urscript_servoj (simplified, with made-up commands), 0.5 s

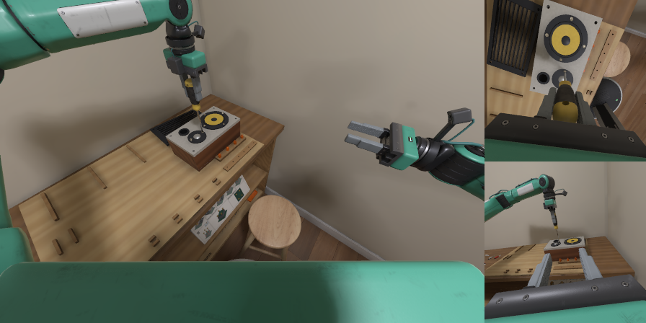R joints 111 101 -117 133 -3 27 86, 448 -284 268, 50 87 0, 87 -50 0, 48. L joints 116 31 -102 87 111 -93 22, 624 153 276, 0 1 -100, -53 -85 -1, 32. Torso joints 553. Base. Head 0 50. Camera 130 -2 539, 63 0 -77, 0 -100 0
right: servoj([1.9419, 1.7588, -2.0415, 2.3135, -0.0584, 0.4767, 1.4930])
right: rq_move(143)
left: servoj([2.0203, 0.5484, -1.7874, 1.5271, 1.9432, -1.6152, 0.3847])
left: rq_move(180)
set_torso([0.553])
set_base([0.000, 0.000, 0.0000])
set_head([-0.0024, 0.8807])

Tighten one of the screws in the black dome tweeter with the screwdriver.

right: servoj([1.9419, 1.7585, -2.0409, 2.3135, -0.0589, 0.4765, 1.4943])
left: servoj([1.9464, 0.5629, -1.6809, 1.5291, 1.8811, -1.6735, -0.6076])
left: rq_move(255)
set_base([0.000, 0.000, -0.0004])
